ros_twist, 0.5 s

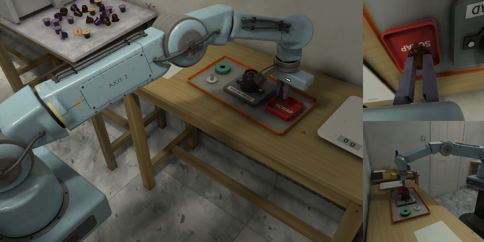R 740 -223 68, 0 1 -100, 11 99 1, 11. Base. Camera -9 -534 698, 53 50 -68, 65 -76 -6

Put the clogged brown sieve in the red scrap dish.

twist: {linear: {x: -0.003, y: -0.017, z: -0.020}, angular: {x: 0.00, y: 0.00, z: 0.00}}
gripper: {position: 0.008}
cmd_vel: {linear: {x: 0.000, y: 0.000}, angular: {z: 0.000}}
